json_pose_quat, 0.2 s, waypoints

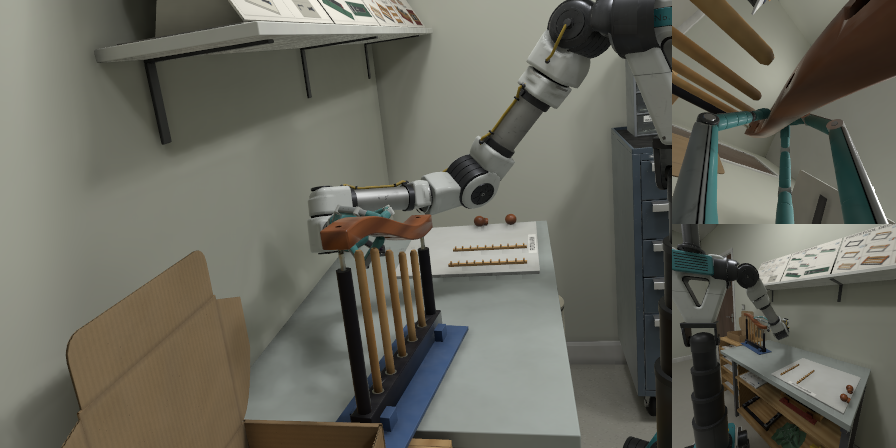R 581 -314 296, 39 87 29, -31 -17 93, 13, tips 0 -29 198, 4 3 197, -2 4 197. Base. Camera 1315 359 560, -66 -70 -25, -69 71 -14
{"arm": {"position": [0.581, -0.314, 0.296], "rotation": [0.252, 0.059, 0.592, 0.763], "gripper": 0.013, "thumb": [0.000, -0.029, 0.198], "index": [0.004, 0.003, 0.197], "middle": [-0.002, 0.004, 0.197]}, "base": [0.000, 0.000, 0.000]}

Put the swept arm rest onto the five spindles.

{"arm": {"position": [0.581, -0.314, 0.292], "rotation": [0.253, 0.060, 0.591, 0.763], "gripper": 0.036, "thumb": [0.000, 0.002, 0.188], "index": [-0.030, -0.017, 0.176], "middle": [0.031, -0.018, 0.176]}}
